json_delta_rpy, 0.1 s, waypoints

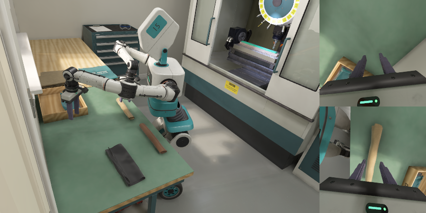R 307 7 74, 20 7 -98, 92 33 21, 53. L 607 253 122, 7 -7 -100, 40 92 -4, 50. Base. Camera 363 1351 837, -19 -84 -51, -98 17 8

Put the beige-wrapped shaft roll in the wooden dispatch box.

{"right": {"position": {"x": -0.1, "y": 1.0, "z": -5.2}, "rotation": {"roll": 0.1, "pitch": 0.2, "yaw": -0.4}}, "left": {"position": {"x": 0.1, "y": 0.0, "z": 0.1}, "rotation": {"roll": 0.0, "pitch": -0.1, "yaw": 0.3}}, "base": {"forward": 0.1, "left": 0.0, "turn_left": 0.0}}
